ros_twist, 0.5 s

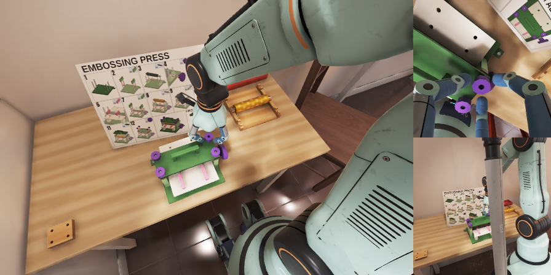R 314 66 137, 0 0 -100, 10 -100 0, 37, tips 0 -26 146, 23 13 147, -23 13 147. Base. Head -22 60. Camera 39 185 642, 46 -19 -87, -37 -93 0

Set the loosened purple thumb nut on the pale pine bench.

twist: {linear: {x: -0.001, y: 0.000, z: -0.011}, angular: {x: 0.00, y: 0.00, z: -2.13}}
gripper: {position: 0.023}
thumb: {thumb_x: 0.000, thumb_y: 0.011, thumb_z: 0.000}
index: {index_x: -0.009, index_y: -0.006, index_z: 0.000}
middle: {middle_x: 0.010, middle_y: -0.006, middle_z: 0.000}
cmd_vel: {linear: {x: 0.000, y: 0.000}, angular: {z: 0.000}}
head: {pan: 0.00, tilt: 0.00}
